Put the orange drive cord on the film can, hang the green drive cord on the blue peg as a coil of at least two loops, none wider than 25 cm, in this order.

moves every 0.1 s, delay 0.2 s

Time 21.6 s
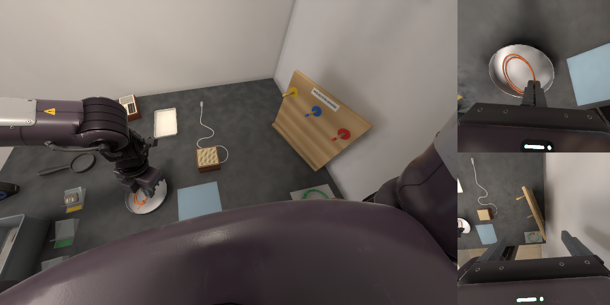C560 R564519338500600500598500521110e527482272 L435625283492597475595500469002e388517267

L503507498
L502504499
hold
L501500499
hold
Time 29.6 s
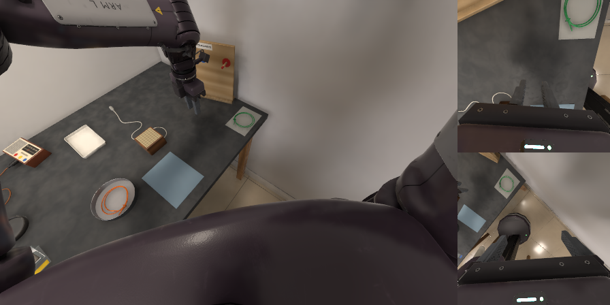C560 R564520338500600500598500521110e527482271 L466604357500600500573500431031e432513290

B500500438
B500500444
B500500451
B500500457
B500500466
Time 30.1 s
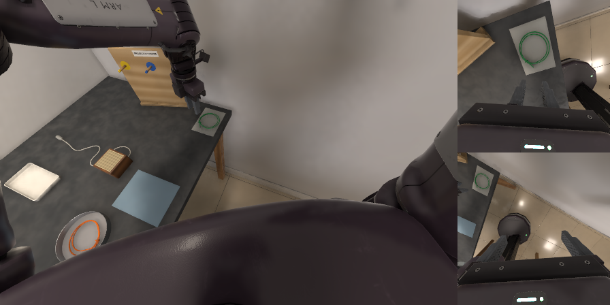C560 R564520338500600500598500521110e527482271 L466604357500600500573500431031e432513290

B500500474
B500500483
B500500492
hold
hold
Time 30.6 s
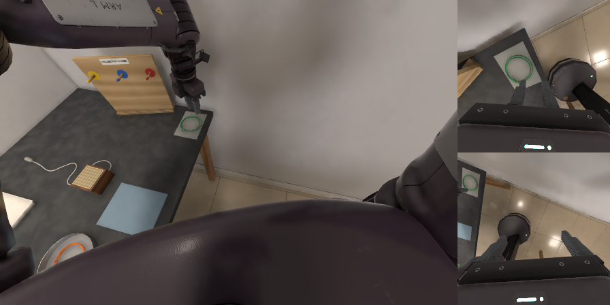C560 R564520338500600500598500521110e527482272 L466604357500600500573500431031e432513290

L499504498
L498510498
L496519498
L494527499
L494534499500499500500
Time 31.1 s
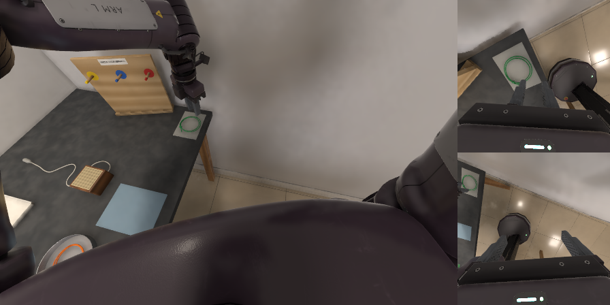C560 R564520338500600500598500521110e527482272 L466606357500600500573500431031e431514291

L494537498e494528511
L495532498
L497524498
L499515498e499516505
L500509499e499514504
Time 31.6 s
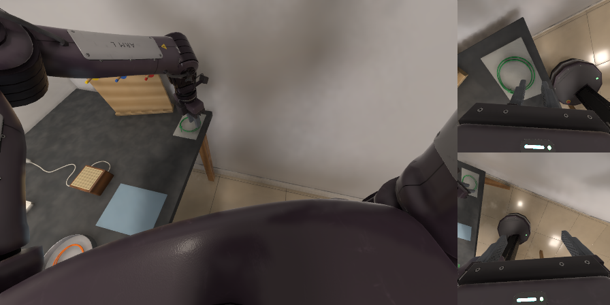C560 R564520338500600500598500521110e527482271 L463624356500600500573500432031e428525295

hold
hold
hold
hold
hold
L500499499
